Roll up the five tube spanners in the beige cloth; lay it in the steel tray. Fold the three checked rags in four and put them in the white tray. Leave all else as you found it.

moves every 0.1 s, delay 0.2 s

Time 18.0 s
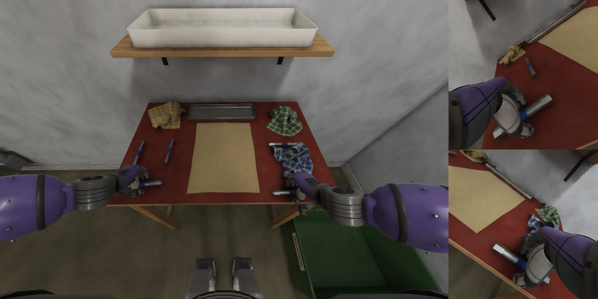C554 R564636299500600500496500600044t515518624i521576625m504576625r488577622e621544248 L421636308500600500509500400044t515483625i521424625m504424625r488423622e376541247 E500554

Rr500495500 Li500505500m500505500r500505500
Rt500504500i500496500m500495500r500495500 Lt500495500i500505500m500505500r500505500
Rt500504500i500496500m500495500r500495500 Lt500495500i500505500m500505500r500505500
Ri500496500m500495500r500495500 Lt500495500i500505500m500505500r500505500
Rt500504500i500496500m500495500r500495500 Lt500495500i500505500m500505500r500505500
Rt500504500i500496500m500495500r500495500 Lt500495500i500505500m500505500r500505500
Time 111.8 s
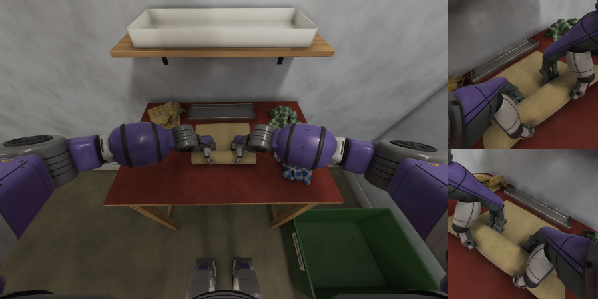C554 R512634339482597482485516598046t516517624i521578625m504578625r487574622e587563286 L485634339518597482485484402047t515484624i521422625m504423625r488426622e410560288 E500554

R500496503487500500500i500495500m500497500r500497500 L500497503487500500500i499504500m500503501r500503500
R500497503487500500500t500502500r500497500 L500497504487500500500t500498500r500503500
R501498504487500500500r500497500 L500497504487500500500t500500501m500502500r500503500
R500498504487500500500t500499501m500499500r500497500 L500497504487500500500i500502500m500502500r500503500
R500498504487500500500m500499500r500497500 L500498504487500500500r500503500
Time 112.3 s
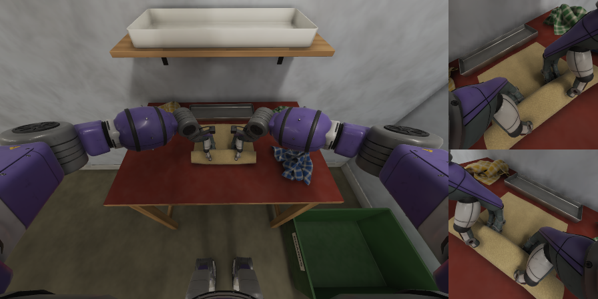C554 R512632339482590459485538591035t516524623i521573625m504574625r487571622e582559292 L485633339518590459485461409035t516477623i521427625m504427625r488430622e415557293 E500554

R500498504487500500500 L500499504487500500500t500499500m500502500
R500498504487500499500i500499500m500499500r500498500 L500499504487500500500i500501500r500502500
R499498504488500499500t500494500i500506500m500504500r500508500 L500498504487500500500t500505500i500495500m500495500r500492500
R499499504488500500500 L500499504488500500500t499506500i500494500m500494500
R500500503492500500500r500508500 L500499503493500500500r500492500
